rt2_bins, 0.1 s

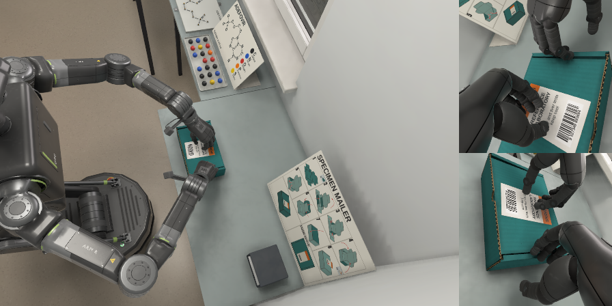R 521 -144 90, 1 1 -100, 59 81 2, 39, tips 15 19 125, 20 75 125, 4 72 125, -13 75 121, -28 77 109. L 554 -9 99, -3 4 -100, -69 73 5, 21, tips 16 -29 125, 21 -65 126, 4 -65 125, -12 -65 121, -28 -67 109. Base. Camera 394 -531 1200, 22 37 -90, 95 -31 10

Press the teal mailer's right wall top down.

0 128 128 128 128 128 128 143 128 128 128 128 128 128 128 128 128 128 128 128 128 128 128 125 128 125 128 128 128 200 128 128 128 128 128 128 128 128 128 128 128 128 128 128 128 128 128 128
